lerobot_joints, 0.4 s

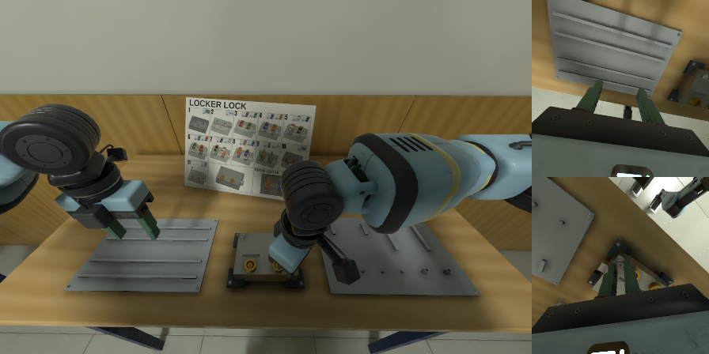R joints 129 25 -98 122 96 -82 -133, 377 -57 61, 0 0 -100, -75 66 0, 13. L joints 127 60 -85 125 100 -97 66, 411 261 125, 0 0 -100, 0 -100 0, 60. Torso joints 378. Base. Head 0 40. Camera 210 0 440, 77 0 -64, 0 -100 0
{"right_j1.pos": 129.0, "right_j2.pos": 24.6, "right_j3.pos": -98.0, "right_j4.pos": 121.9, "right_j5.pos": 95.6, "right_j6.pos": -82.1, "right_j7.pos": -132.7, "right_grip.pos": 12, "left_j1.pos": 127.1, "left_j2.pos": 60.1, "left_j3.pos": -85.1, "left_j4.pos": 124.8, "left_j5.pos": 100.3, "left_j6.pos": -97.4, "left_j7.pos": 65.6, "left_grip.pos": 54, "t1.pos": 378.0, "forward.pos": 0.0, "left.pos": 0.0, "turn_left.pos": 0.0, "pan.pos": 0.1, "tilt.pos": 40.0}

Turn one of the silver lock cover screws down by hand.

{"right_j1.pos": 127.1, "right_j2.pos": 24.5, "right_j3.pos": -98.2, "right_j4.pos": 122.0, "right_j5.pos": 93.5, "right_j6.pos": -82.1, "right_j7.pos": -166.3, "right_grip.pos": 12, "left_j1.pos": 126.9, "left_j2.pos": 60.2, "left_j3.pos": -85.3, "left_j4.pos": 124.9, "left_j5.pos": 100.1, "left_j6.pos": -97.2, "left_j7.pos": 65.6, "left_grip.pos": 54, "t1.pos": 380.3, "forward.pos": -0.1, "left.pos": -0.1, "turn_left.pos": 0.0, "pan.pos": 0.1, "tilt.pos": 40.1}
